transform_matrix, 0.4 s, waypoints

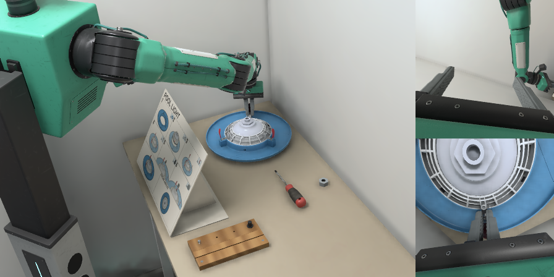R 714 -281 56, -1 -1 -100, -40 92 0, 7. L 412 -59 407, 57 -78 27, 14 -23 -96, 110. Base. Camera -864 -1083 1202, 69 44 -58, 47 -88 -10
right matrix: -0.917 -0.399 -0.006 0.714 -0.399 0.917 -0.007 -0.281 0.008 -0.004 -1.000 0.056; gripper: 0.007
left matrix: -0.809 0.141 0.571 0.412 -0.588 -0.226 -0.777 -0.059 0.020 -0.964 0.266 0.407; gripper: 0.110
base: 0.000 0.000 0.000

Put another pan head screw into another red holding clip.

right matrix: -0.784 -0.620 -0.006 0.714 -0.620 0.784 -0.007 -0.282 0.009 -0.002 -1.000 0.049; gripper: 0.000
left matrix: -0.809 0.140 0.571 0.412 -0.588 -0.225 -0.777 -0.059 0.020 -0.964 0.265 0.407
